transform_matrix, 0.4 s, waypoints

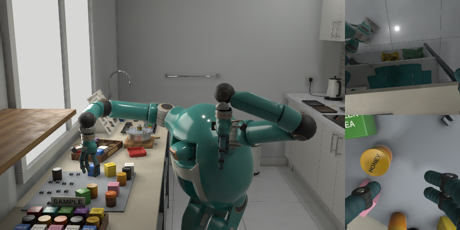R 520 -190 111, -2 0 -100, 7 -100 -1, 53, tips 0 -36 145, 12 35 147, -12 35 147. L 267 359 272, -1 0 -100, 76 65 0, 126, tips 0 75 145, 12 -74 147, -12 -74 147. Base. Camera 1205 1229 722, -61 -76 -23, -78 63 0
right matrix: 0.997 0.075 -0.016 0.520 0.075 -0.997 0.004 -0.190 -0.016 -0.005 -1.000 0.111; gripper: 0.053; thumb: 0.000 -0.036 0.145; index: 0.012 0.035 0.147; middle: -0.012 0.035 0.147
left matrix: -0.652 0.758 -0.005 0.267 0.758 0.652 0.002 0.359 0.005 -0.003 -1.000 0.272; gripper: 0.126; thumb: 0.000 0.075 0.145; index: 0.012 -0.074 0.147; middle: -0.012 -0.074 0.147
base: 0.000 0.000 0.000

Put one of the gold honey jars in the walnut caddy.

right matrix: 0.958 0.287 -0.012 0.537 0.288 -0.958 0.008 -0.147 -0.009 -0.011 -1.000 0.101; gripper: 0.054
left matrix: -0.652 0.758 -0.005 0.267 0.758 0.652 0.001 0.360 0.004 -0.003 -1.000 0.273
